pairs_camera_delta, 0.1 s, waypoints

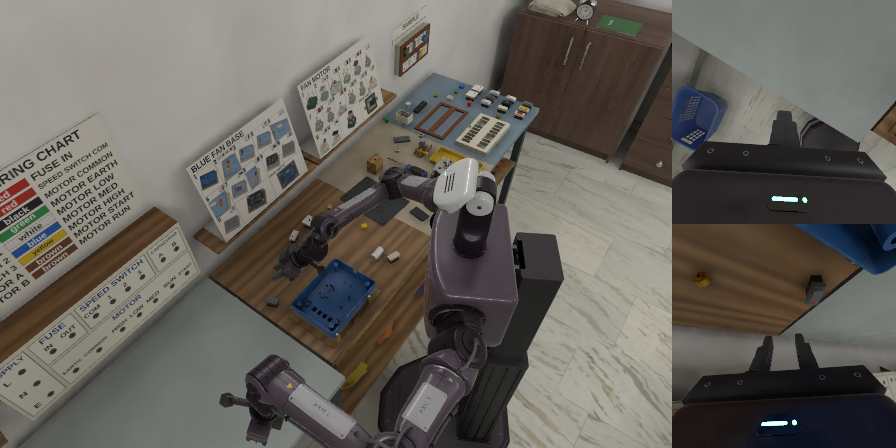R -203 164 1631, -66 42 63, -13 75 -64, 31. L -178 503 1173, -14 67 72, 22 -69 69, 0. Base. Camera 1440, -6 -65 -76

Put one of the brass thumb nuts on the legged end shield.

R: position x=+2 y=-5 z=+5 rotation rx=-0.3 ry=-0.1 rz=-0.2 | L: position x=+0 y=+0 z=+0 rotation rx=+0.4 ry=-0.5 rz=+0.3 | base forward=+0 left=+0 turn_left=+0.0
